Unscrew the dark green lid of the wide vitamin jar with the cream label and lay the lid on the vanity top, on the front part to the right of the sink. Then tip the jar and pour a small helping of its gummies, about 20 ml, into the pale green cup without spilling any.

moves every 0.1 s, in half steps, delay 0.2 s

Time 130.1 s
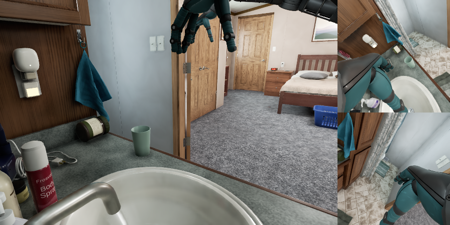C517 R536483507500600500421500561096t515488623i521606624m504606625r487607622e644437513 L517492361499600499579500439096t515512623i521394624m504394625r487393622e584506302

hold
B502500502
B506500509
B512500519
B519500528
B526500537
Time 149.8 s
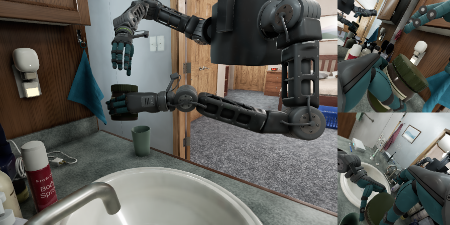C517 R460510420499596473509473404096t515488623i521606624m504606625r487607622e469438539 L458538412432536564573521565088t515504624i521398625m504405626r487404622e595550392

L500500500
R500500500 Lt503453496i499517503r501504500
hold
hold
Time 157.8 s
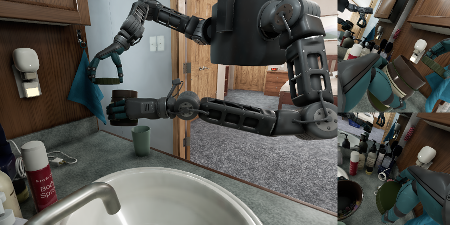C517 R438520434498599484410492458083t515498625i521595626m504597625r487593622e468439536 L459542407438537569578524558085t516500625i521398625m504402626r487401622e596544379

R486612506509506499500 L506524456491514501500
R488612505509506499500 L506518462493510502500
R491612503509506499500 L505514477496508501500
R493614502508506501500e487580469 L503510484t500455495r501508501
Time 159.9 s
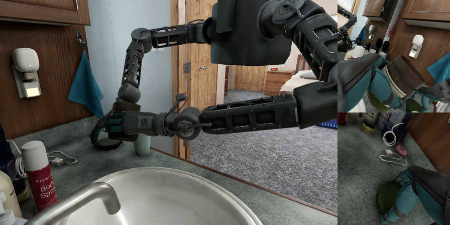C517 R432585437500600500406500467086t516496624i521596625m504598625r487593622e462481518 L461549396446544572584533543085t515500625i521398625m504402626r488401622e591516348

Rt500493499r500512500 L503504505469500511500
R500492500m500504500r500508499 L501502504467500512500
R500480500 L500502506467500512500
R500460500 L500502506469500513500
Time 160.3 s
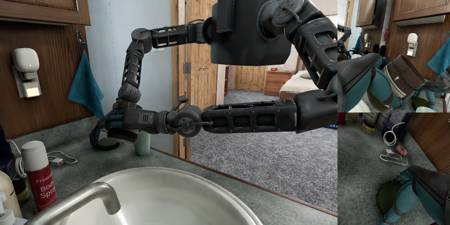C517 R432585437500600500406500467096t515489623i521605624m504606625r487605622e462481518 L462550396443554562581547534085t515500625i521398625m504402626r488401622e594522352

R503442499 L501502509469500511500
R503424497 L501500509469500511500
R506412495 L503500509467500511500
R509404497 L503498509467500511500
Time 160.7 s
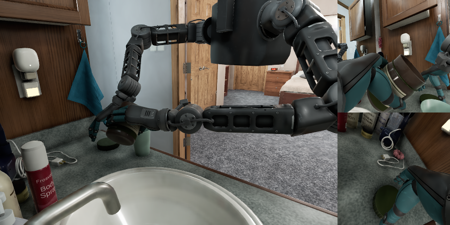C517 R432576437500600499406500467096t515488623i521605625m504606625r487607622e461476520 L462551397438562548577560522085t515500625i521398625m504402626r488401622e596528357

R511404497e503438518 L503498511469500511500
R512404502 L503498511471500512500
R511404504 L503498509474500510500
R511412504 L502498507479500506500
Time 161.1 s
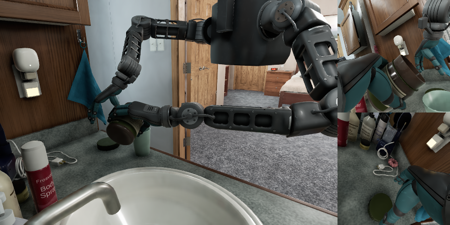C517 R434556436500600499406500467096t515488623i521605625m504606625r487607622e461465524 L462551398433567533572569507085t515500625i521398625m504402626r488401622e598532362

R512424502 L501500504486500504500
R508446502 L501500503
R506466502
hold
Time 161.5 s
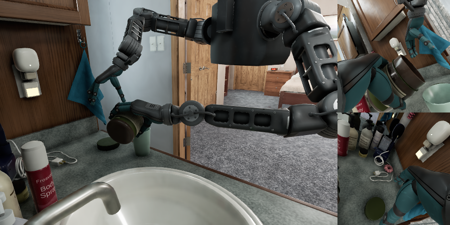C517 R436538437500600499406500467096t515488623i521605625m504606625r487607621e462454529 L462551399430568524569572497085t515500625i521398625m504402626r488401622e599535365

R502496501
hold
hold
L499498502496500501500
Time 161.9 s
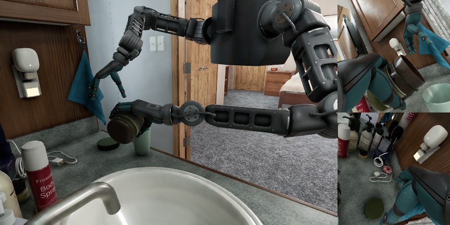C517 R437536437500600499406500467096t515488623i521605625m504606625r487607621e463452530 L463551399430568524569572497085t515500625i521398625m504402626r488401622e599535366

L501498503491500503500
L503496505483500507500
L504496508476502509500
L503496509472502510500
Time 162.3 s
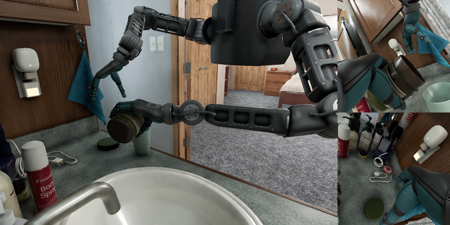C517 R437535437500600499406500467096t515488623i521605625m504606625r487607621e463452531 L463551399429568521568573493085t515500625i521398625m504402626r488401622e599536366

L503496511472500510500
L503494511472500510500
L504494514474500509500
L503494511474500509500
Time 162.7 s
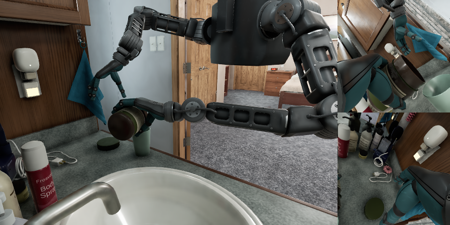C517 R437536437500600499406500467096t515488623i521605625m504606625r487607621e463452531 L463550401425566508563574478085t515500625i521398625m504402626r488401622e601538369

L505494512476500509500
L505494512479500508500
L503494509481500507500
L502492507484500505500
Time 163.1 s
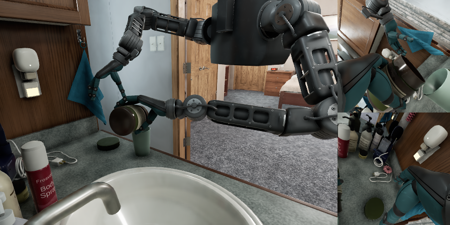C517 R437536437500600499406500467096t515488623i521605625m504606625r487607621e463452530 L464549403421562496559573465085t515500625i521398625m504402626r488401622e602540372

L503492509484500505500
L503494509486500506500
L504496508488500505500
L503496505489500503500
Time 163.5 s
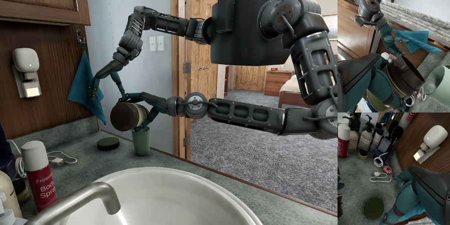C517 R437536437500600499406500467096t515488623i521605625m504606625r487607621e463452530 L464547405419558489556570456085t515500625i521398625m504402626r488401622e602541374

L501496504489500503500
L500496506491500503500
L501496509491500503500
L504496508491500503500
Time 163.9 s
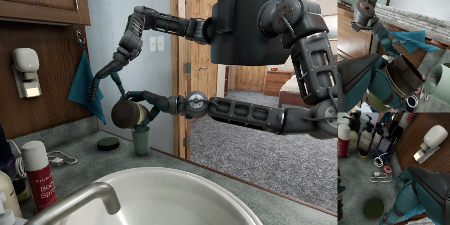C517 R437536437500600499406500467096t515488623i521605625m504606625r487607621e463452530 L465546406418555484554567450085t515500625i521398625m504402626r488401622e603542375

L502496507490500505500
L502496507490500505500
L502498507489500503500
L503498505489500503500
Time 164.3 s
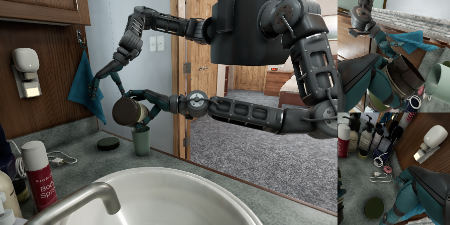C517 R437536437500600499406500467096t515488623i521605625m504606625r487607621e463452530 L465545407416551480553565445085t515500625i521398625m504402626r488401622e603543377

L503498505491500503500
L502498507491500503500
L501496509491500503500
L502496507488500505500
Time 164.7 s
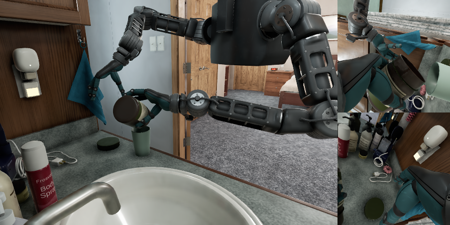C517 R437536437500600499406500467096t515488623i521605625m504606625r487607621e463452530 L465545408415548477551562441085t515500625i521398625m504402626r488401622e603543378

L502498507490500505500
L504498508488500505500
L503498509488500505500
L503496509486500504500
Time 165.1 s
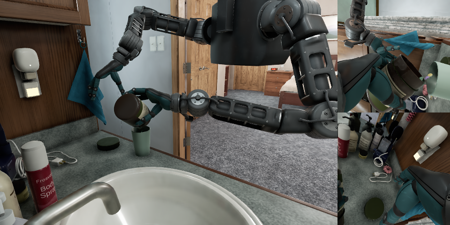C517 R437536437500600499406500467096t515488623i521605625m504606625r487607621e463452530 L466544409414543473550559436085t515500625i521398625m504402626r488401622e604544380

L503498511484500505500
L505498512484500505500
L505498512484500505500m500515500r499508501
L503498509486500504500
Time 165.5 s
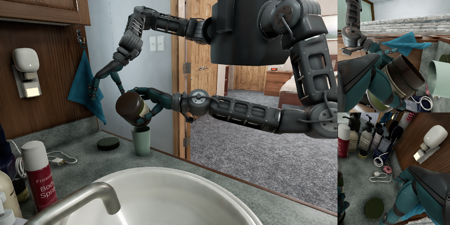C517 R437536437500600499406500467096t515488623i521605625m504606625r487607621e463452530 L466543411413537469548553430085t515500625i521398625m504402626r488401622e604545382

L501500504491500503500
L501500503
hold
hold
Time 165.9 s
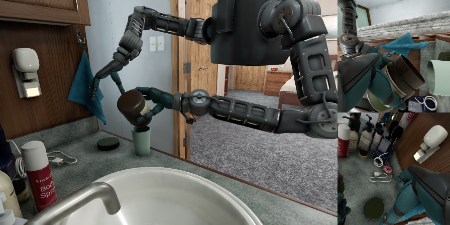C517 R437536437500600499406500467096t515488623i521605625m504606625r487607621e463452530 L467543413412532466546548425085t515500625i521398625m504402626r487401622e605546383

hold
hold
hold
hold
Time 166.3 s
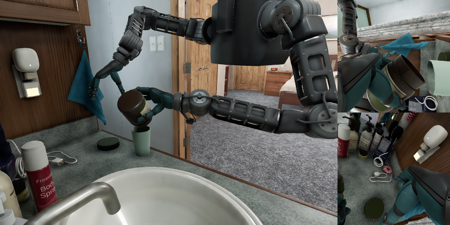C517 R437536437500600499406500467096t515488623i521605625m504606625r487607621e463452530 L467543413412532466546548425085t515500625i521398625m504402626r487401622e605546383

L497500497504500499500
L496502492511500497500
L494502486521500492500
L494504479528500490500
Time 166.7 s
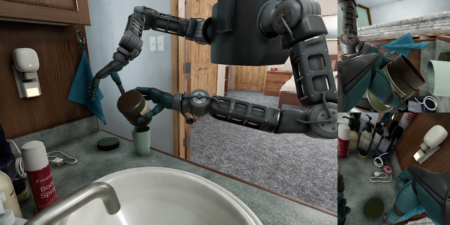C517 R437536437500600499406500467096t515488623i521605625m504606625r487607621e463452530 L467543413412533466547549427085t515500625i521398625m504402626r487401622e605546383

L493504475533500488500
L493506475537500489500
L493508477538500487500
L492512479536500486500
